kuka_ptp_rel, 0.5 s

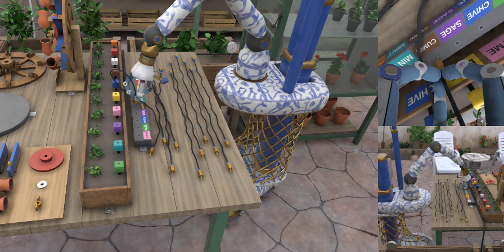R joints -10 34 7 97 2 30 -14, 603 172 72, 29 17 -94, 83 45 33, 5, tips 0 -9 130, 10 5 132, -10 4 131. Torso joints 494. Base. Camera 677 1229 805, -21 -75 -63, -97 20 9

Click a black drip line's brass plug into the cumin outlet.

PTP_REL {A1 0.01, A2 0.44, A3 -0.01, A4 0.31, A5 -0.01, A6 -0.74, A7 -0.06}
GRIP(0.0)
